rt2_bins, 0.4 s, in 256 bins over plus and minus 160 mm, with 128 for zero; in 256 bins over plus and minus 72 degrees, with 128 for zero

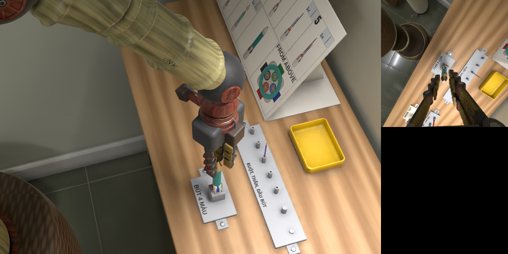R 464 221 154, 0 0 -100, 62 78 0, 25. Base. Camera 453 -320 1127, -4 54 -84, 100 2 -3

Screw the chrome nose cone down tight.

0 128 128 128 128 128 205 206 128 128 128
